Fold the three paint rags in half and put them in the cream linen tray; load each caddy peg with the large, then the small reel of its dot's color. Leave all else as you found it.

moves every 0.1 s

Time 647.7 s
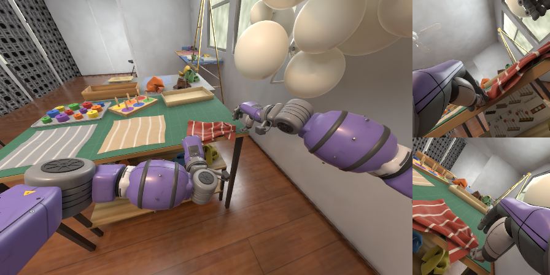C537 R531577367479586547464449578040t515519625i521574626m504574625r488575621e599557271 L484596355478562576517579441000t512452624i521449626m501449627r487453622e428565288 E500537

R504507485510498505500
R504510485510499505500
R504512486510499506500
R503513487511499506500e502532476
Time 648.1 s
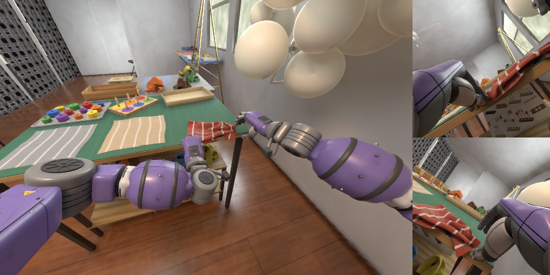C537 R533581361472577557467437570040t515519625i521574626m504574625r488575621e604565261 L484596355478562576517579441000t512452624i521449626m501449627r487453622e428565288 E500537

R501516488511499505500e494543474
R501518489510499505500e485550471
R503518491509500505500e481546472
R504518493508500504500e482536476
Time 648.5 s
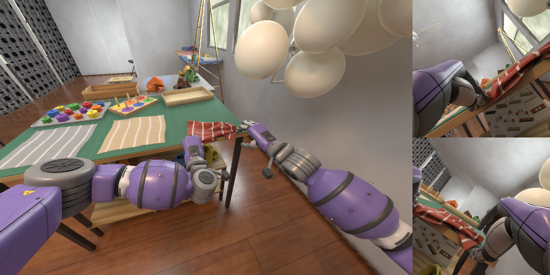C537 R533588356466564569472423557040t515519625i521574626m504574625r488575621e599584250 L484596355478562576517579441000t512452624i521449626m501449627r487453622e428565288 E500537

R502514496507500503500
R500510498505500502500
R499505499
hold
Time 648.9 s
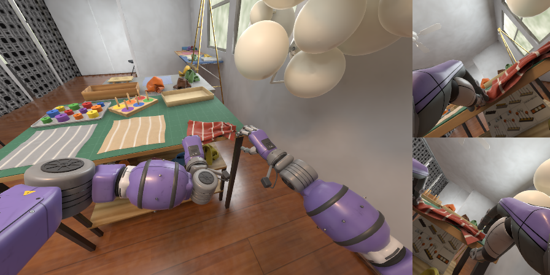C537 R534591356464559572473419553040t515519625i521574626m504574625r488575621e595591245 L484596355478562576517579441000t512452624i521449626m501449627r487453622e428565288 E500537

hold
R499502501t500502500i500498500m500498500r500495500
R498504502t501510498i500494499m500497499
R497507503t500503500i500497500m500498500r500499500
R496508505t500506499i500496500m500498500r500499500
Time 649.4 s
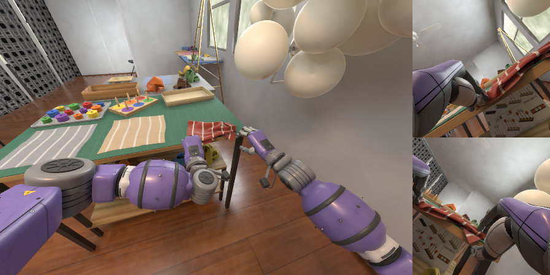C537 R533593356464559572473419553031t516525624i521570625m504572625r488571621e594592245 L484596355478562576517579441000t512452624i521449626m501449627r487453622e428565288 E500537

R495509507t501513497i500492498m500495499r500499500
R495508508t500501500i500499500m500499500
R495506509500501501500t499496501m500499500
R495504510
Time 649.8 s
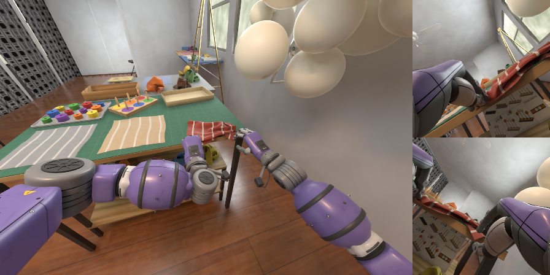C537 R531596360464559572474419553026t515528624i521567625m504570625r488570621e590594248 L484596355478562576517579441000t512452624i521449626m501449627r487453622e428565288 E500537

R494502510500500500500
R494501511t500499500
R495500511
R496500509
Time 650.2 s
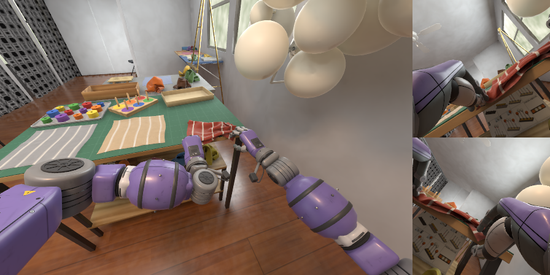C537 R528597365464559572474419553030t515525624i521569625m504569625r488570621e587594252 L484596355478562576517579441000t512452624i521449626m501449627r487453622e428565288 E500537

R498500507
R498500505
hold
R499500501
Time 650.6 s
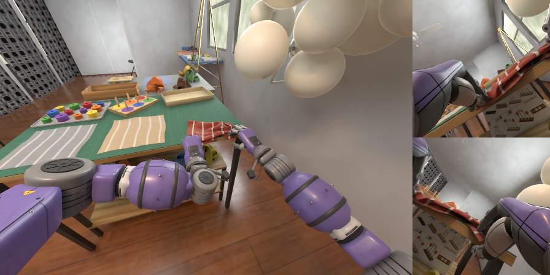C537 R527597367464559572474419553030t515525624i521569625m504569625r488570621e586593254 L484596355478562576517579441000t512452624i521449626m501449627r487453622e428565288 E500537

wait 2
Rt500502500i500497500m500498500r500498500
Rt500505500i500495500m500496500r500496500
Ri500494500m500496500r500496500
Rt500505500i500494500m500495500r500496500
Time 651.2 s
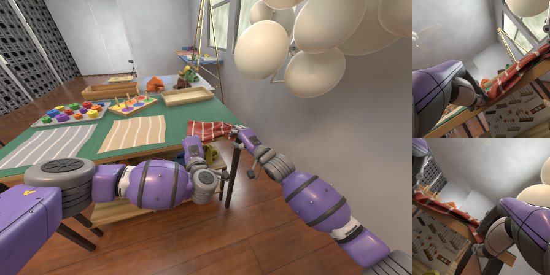C537 R527597367464559573474419553023t515528624i521564626m504568626r488567621e586593254 L484596355478562576517579441000t512452624i521449626m501449627r487453622e428565288 E500537

Rt500504500i500494500m500494500r500496500
Rt500504500i500494500r500496500
Rt500504500i500494500m500498499r500496500
Rt500504500i500494500r500495500
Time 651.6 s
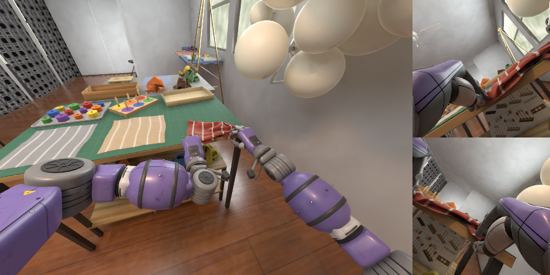C537 R527596367464558573474419552015t515532624i521558626m504567627r488562621e586593254 L484596355478562576517579441000t512452624i521449626m501449627r487453622e428565288 E500537

Rt500504500i500494500
Rt500504500i500493499r500495500
Rt500504500i500493498m500498499r500495500
Rt500504500r500495500
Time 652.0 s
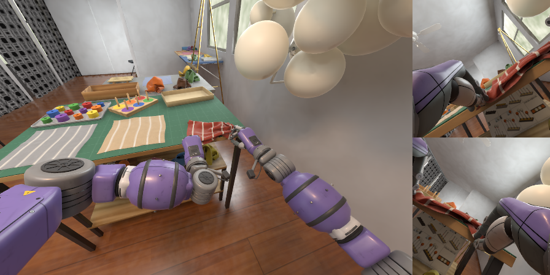C537 R527596367464559573474419553007t515537624i521551626m504568626r488557621e586593254 L484596355478562576517579441000t512452624i521449626m501449627r487453622e428565288 E500537

Rt500505500m500498499r500495500
Rt500506500m500499500r500495500
Rt500507500r500495500
Rt501507499r500496500
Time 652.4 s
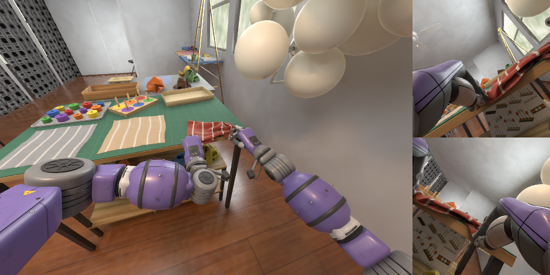C537 R527597367464559573474419553004t514540626i521549625m504569626r488550622e586593254 L484596355478562576517579441000t512452624i521449626m501449627r487453622e428565288 E500537

Rt501508497m500497499r500503500
Rt503522491i499488495m500491497r500503500
Rt505534484i498480491m500487496r500502500
Rt507537480i497477488m500486495
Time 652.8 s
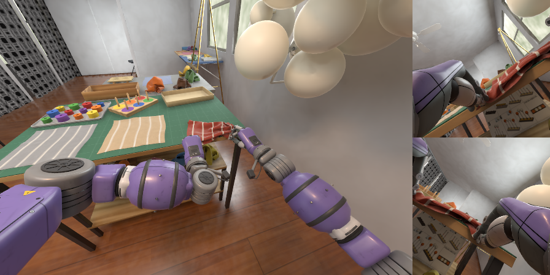C537 R527596367464559573474419553000t511551622i522548625m504566625r488551622e586593254 L484596355478562576517579441000t512452624i521449626m501449627r487453622e428565288 E500537

Rt508529484i497480490
Rm501492497
Rt508524486
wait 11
R501500499t508520488i498485492m500493497r500502500
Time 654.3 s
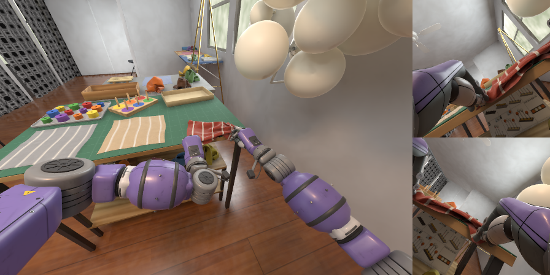C537 R527597367464559572474419553000t511556620i521546624m504563624r488551622e586593254 L484596355478562576517579441000t512452624i521449626m501449627r487453622e428565288 E500537

R501500498t506500498i500501499m500501499r500509501
R501500497t505479504i501522503m500510501r500520501
R501501497t503466505i502532503m500511501r500523500
R502501496t503468505i501525502m500511501r500516499
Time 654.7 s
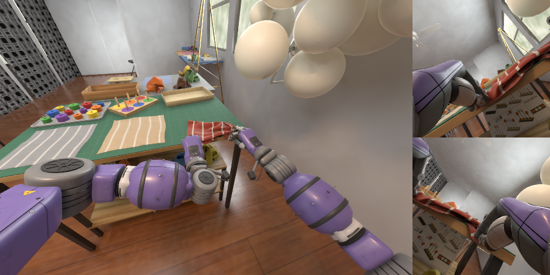C537 R528597366464559572474419553010t513541623i522561626m504570625r488569623e586593253 L484596355478562576517579441000t512452624i521449626m501449627r487453622e428565288 E500537

R502500496t502476501i499515499r500508499
R502500496
R503500495t501495500
R503501495
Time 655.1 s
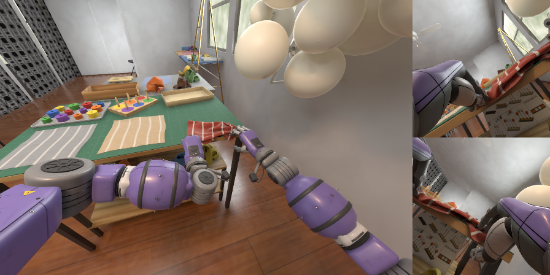C537 R529597364464559572474419553043t515518624i521575625m504576625r487576622e588594251 L484596355478562576517579441000t512452624i521449626m501449627r487453622e428565288 E500537

R502501495
R501500496
R502500496
hold
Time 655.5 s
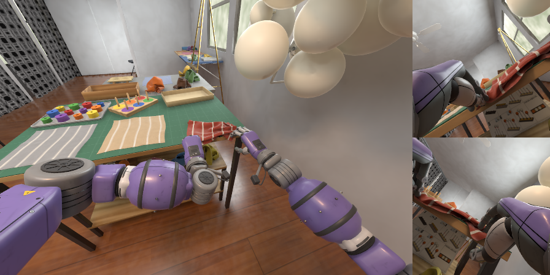C537 R529597362464559572474419553044t515517625i521576625m504576625r487576622e589594249 L484596355478562576517579441000t512452624i521449626m501449627r487453622e428565288 E500537

R501500498
R500500499
hold
hold
R499500502t500495500i500505500m500505500r500505500
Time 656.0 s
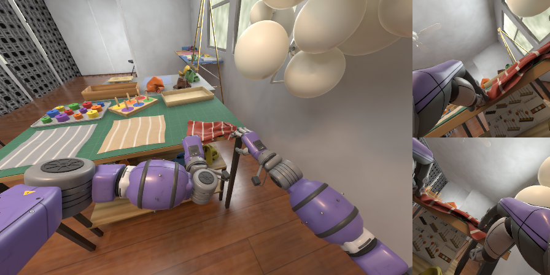C537 R530597361464559572474419553044t515517625i521576625m504576625r487576622e589594249 L484596355478562576517579441000t512452624i521449626m501449627r487453622e428565288 E500537

R497499503t500491500i500509500m500509500r500509500
R496499505501501500500
R495499507r500505500
R494499509500502500500
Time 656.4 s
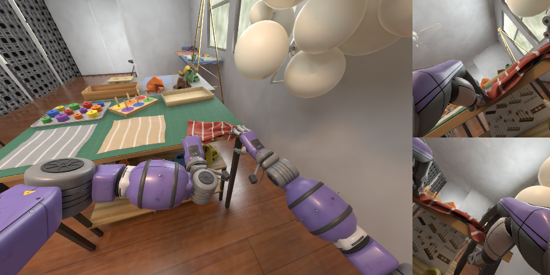C537 R529597363465558573475419553060t515509625i521584625m504584625r487585622e586595251 L484596355478562576517579441000t512452624i521449626m501449627r487453622e428565288 E500537

R493498510
R494498511
R494498511
R495498512
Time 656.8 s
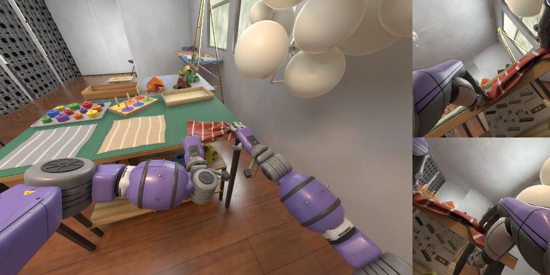C537 R526596368466558574475419553061t515509625i521585625m504585625r487586622e582595255 L484596355478562576517579441000t512452624i521449626m501449627r487453622e428565288 E500537

R495498513
R496498510
R498496506
R499492503
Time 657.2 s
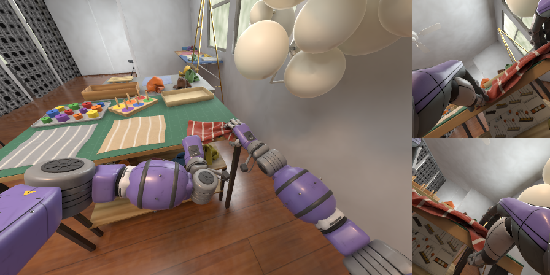C537 R524595373466558574475419553061t515509625i521585625m504585625r487586622e580593259 L484596355478562576517579441000t512452624i521449626m501449627r487453622e428565288 E500537

R499489501
R500486500
R500486500
R500488500
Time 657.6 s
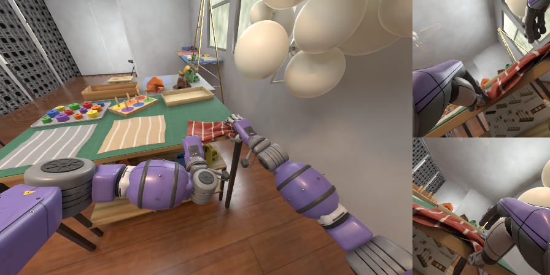C537 R524589373466558574475419553061t515509625i521585625m504585625r487586622e582592260 L484596355478562576517579441000t512452624i521449626m501449627r487453622e428565288 E500537

R500490499
R500493499
R500495499
hold
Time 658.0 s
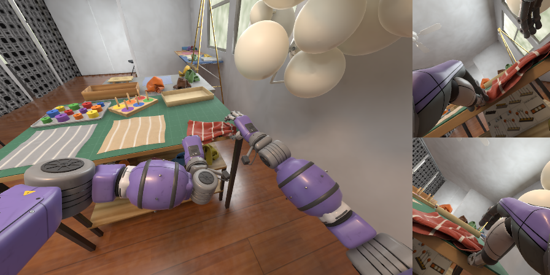C537 R524586373466558574475419553061t515509625i521585625m504585625r487586622e582591261 L484596355478562576517579441000t512452624i521449626m501449627r487453622e428565288 E500537

hold
hold
R501501499t500505500i500494500m500495500r500495500
R501502499
R501503499500501500500i500494500m500495500r500495500
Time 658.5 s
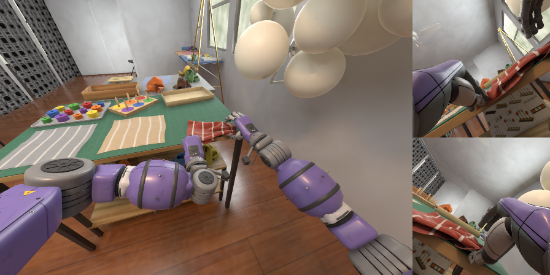C537 R524586372466558574476419553053t515512625i521580625m504581625r487582622e583591261 L484596355478562576517579441000t512452624i521449626m501449627r487453622e428565288 E500537

R501503499t500504500i500495500m500495500r500495500
R500502498t500504500i500495500m500495500r500495500
R501502498t500504500i500495500m500495500r500495500
R501502499t500504500i500496500m500495500r500495500
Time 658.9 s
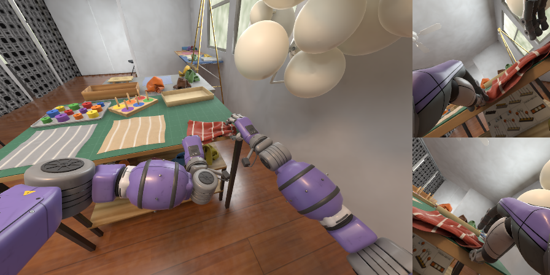C537 R524587372467558574476419553043t515517625i521574625m504575625r487576622e582592259 L484596355478562576517579441000t512452624i521449626m501449627r487453622e428565288 E500537

R501502499t500504500i500496500m500495500r500495500
R501503499t500505500i500496500m500495500r500495500
R501503499t500505500i500496500m500495500r500495500
R501503499t500505500i500496500m500495500r500495500
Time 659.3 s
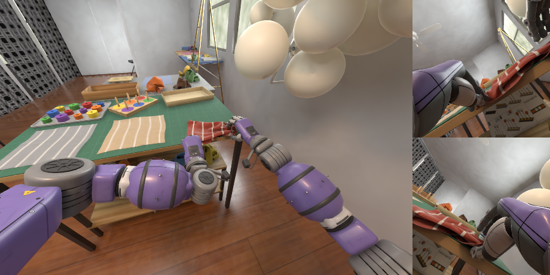C537 R525589371466558574476419553032t515522625i521569625m504569625r487569622e582592259 L484596355478562576517579441000t512452624i521449626m501449627r487453622e428565288 E500537

R501502498t500505500i500496500m500495500r500495500
R500502498t500505500i500496500m500495500r500495500
R500502499t500506499i500496500m500495500r500495500
R500503499t500506499i500496500m500495500r500495500
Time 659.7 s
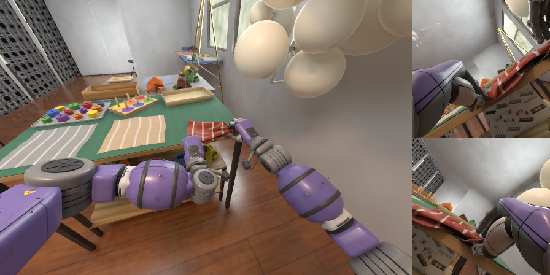C537 R525589370466558574476419553020t515528624i521564625m504562625r487563622e582593258 L484596355478562576517579441000t512452624i521449626m501449627r487453622e428565288 E500537

R501503498t500505500i500496500m500495500r500495500
R501502498i500496500m500495500r500495500
R501502499t499503500i500496500m500495500r500495500
R501503499t499505500i500496500m500495500r500495500
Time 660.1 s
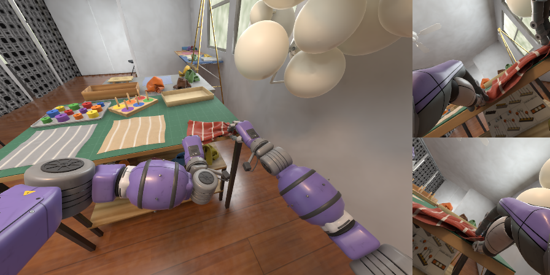C537 R525591370466558574476419553010t515533624i521559625m504556625r487557622e583593257 L484596355478562576517579441000t512452624i521449626m501449627r487453622e428565288 E500537

R501503499i500496500m500495500r500495500
R501502499t500505500i500496500m500495500r500494500
R501502499t500505500i500495500m500495500r500494500
R500502499t500505500i500495500m500494500r500494500
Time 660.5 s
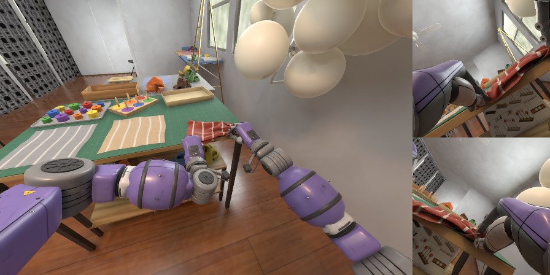C537 R526592369467558574476419553000t515538625i521554626m504551626r487550622e583594256 L484596355478562576517579441000t512452624i521449626m501449627r487453622e428565288 E500537

Rt500505500i500495500
Rt500507499i500494499
R500500500t500507499i500493498
Rt502517494i499491496m501493496
Rt503531487i498484493m501489494
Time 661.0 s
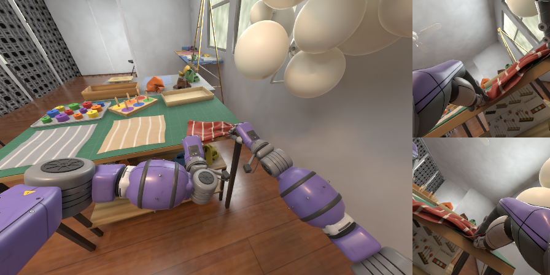C537 R526592369466558574476419553000t515538626i521551626m504550627r487547622e583594256 L484596355478562576517579441000t512452624i521449626m501449627r487453622e428565288 E500537

Rt505541478i498478489m502486492
Ri499478489
Rt506538479
hold
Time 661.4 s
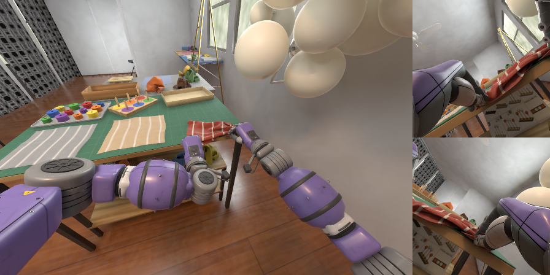C537 R526592369467558574476419553000t516542625i520552626m503546625r487547622e583594256 L484596355478562576517579441000t512452624i521449626m501449627r487453622e428565288 E500537

hold
R500497500499501499500 L500496501
R500493501 L499492501
R501489502 L499487501
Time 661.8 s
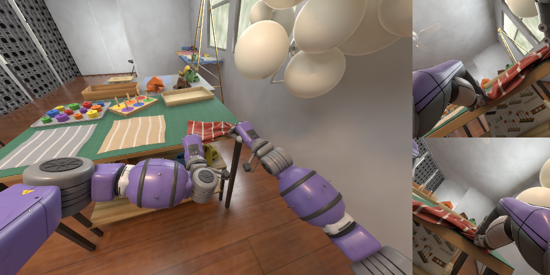C537 R526590369468559574476420554000t516542625i521552626m503546625r487547622e583594257 L484594355478562575517579440000t512452624i521449626m501449627r487453622e428564288 E500537

R501486502499501500500 L499483502499501499500
R501483503498502499500 L499480502e494486503
R500480504498502499500e497496508 L498477502498501500500
R501479505498502499500 L498476503498501500500
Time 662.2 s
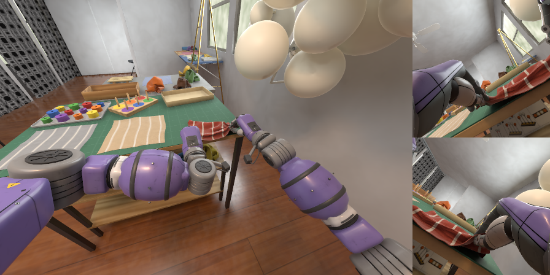C537 R526583371470561573476421556000t516542625i521552626m503546625r487547622e583591260 L484586356480563575517577439000t512452624i521449626m501449627r487453622e425559290 E500537

R500479506498502499500 L499476503498502499500
R500478507498502499500 L499477504498502499500
R499477507497502499500 L498476504497502499500
R499478508496501499500 L498476505497502499500e493484501
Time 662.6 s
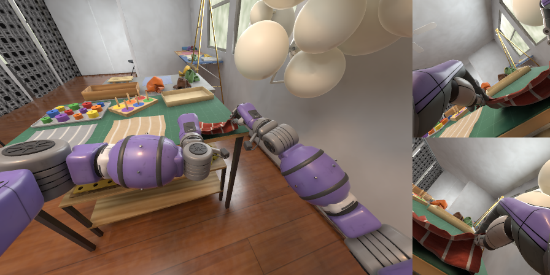C537 R527575373473564572477423559000t516542625i521552626m503546625r487547622e582587265 L483577358482566573516575436000t512452624i521449626m501449628r487453622e422553290 E500537

R499478509496501499500 L498476505497502499500e493482501
R500477510496502498500t504536480 L498476505496501499500e495483501
R499477510496502498500 L498476505496501499500
R499478510496502499500 L498477505497502500500
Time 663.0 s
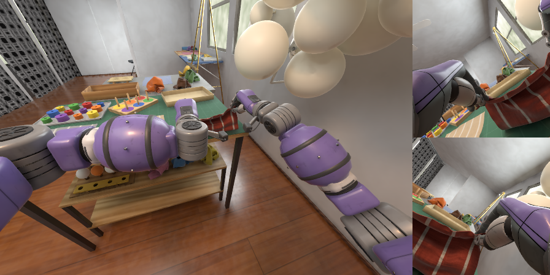C537 R526565377476569568476427565000t516542625i521552626m503546625r487547622e582580273 L483566360485570570516571432000t512452624i521449626m501449628r487453622e420546290 E500537

R499476509497502499500e499478516 L498476505497502499500
R499477508497502499500e503474515 L498476505496502499500
R500476508496502499500e504471515 L498476504496502499500
R499478507496502499500e502472513 L498477503497502499500
